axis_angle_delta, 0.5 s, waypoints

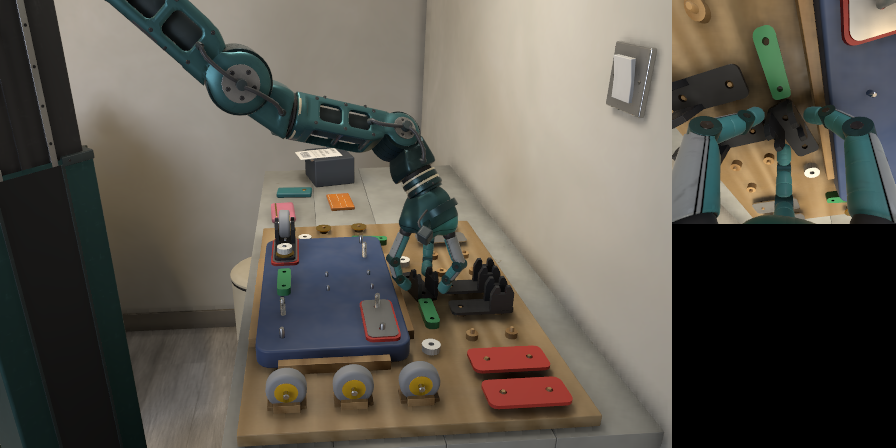R 453 356 851, 0 1 -100, -99 12 0, 52, tips 0 -35 152, 30 17 153, -30 17 152. Base. Camera 826 -433 1323, -53 75 -40, 82 57 -1

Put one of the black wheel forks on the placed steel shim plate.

position: -0.1 0.0 0.0; gripper: 3.4; thumb: 0.0 1.1 0.0; index: -1.0 -0.6 0.0; middle: 1.0 -0.6 0.0
base: 0.0 0.0 0.0
